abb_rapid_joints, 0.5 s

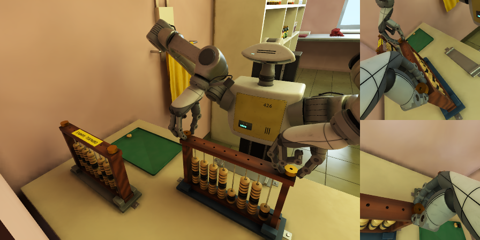R joints 139 62 -103 128 97 -81 111, 536 -118 243, 0 1 -100, 92 -40 0, 20, tips 15 32 134, 26 67 135, 7 69 135, -11 46 60. L joints 115 76 -83 103 146 -73 -44, 538 183 243, 1 0 -100, 9 100 1, 20, tips 16 -33 134, 26 -69 136, 6 -69 135, -11 -47 60. Torso joints 495. Base. Camera 947 169 577, -69 -52 -49, -58 82 -6
T_ROB_R: MoveAbsJ [138.8,61.7,-103.2,128.0,97.3,-80.8,111.0], vmax, fine, tool0;
T_ROB_R: g_MoveTo 20.0;
T_ROB_R: Set_thumb [15.5,31.8,133.9];
T_ROB_R: Set_index [26.1,66.9,134.8];
T_ROB_R: Set_middle [7.0,69.2,134.9];
T_ROB_R: Set_ring [-10.8,46.2,60.0];
T_ROB_L: MoveAbsJ [114.8,75.6,-82.8,103.0,145.9,-72.8,-43.8], vmax, fine, tool0;
T_ROB_L: g_MoveTo 19.6;
T_ROB_L: Set_thumb [15.7,-33.1,133.9];
T_ROB_L: Set_index [26.0,-68.7,135.9];
T_ROB_L: Set_middle [6.4,-69.1,135.2];
T_ROB_L: Set_ring [-10.8,-46.9,60.3];
Set_torso [495.3];
Set_base [0.0,0.0,0.0];

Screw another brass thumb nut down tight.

T_ROB_R: MoveAbsJ [143.0,46.7,-108.9,112.5,118.7,-97.8,144.5], vmax, fine, tool0;
T_ROB_R: g_MoveTo 5.2;
T_ROB_R: Set_thumb [16.8,48.2,129.6];
T_ROB_R: Set_index [24.9,62.4,133.6];
T_ROB_R: Set_middle [6.5,62.6,132.5];
T_ROB_R: Set_ring [-10.7,45.3,60.6];
T_ROB_L: MoveAbsJ [109.3,62.1,-75.2,85.6,153.5,-103.3,-80.6], vmax, fine, tool0;
T_ROB_L: g_MoveTo 4.9;
T_ROB_L: Set_thumb [14.7,-47.1,129.9];
T_ROB_L: Set_index [23.9,-57.9,132.7];
T_ROB_L: Set_middle [6.3,-60.7,132.0];
T_ROB_L: Set_ring [-10.8,-47.0,60.3];
Set_base [0.0,0.1,0.0];
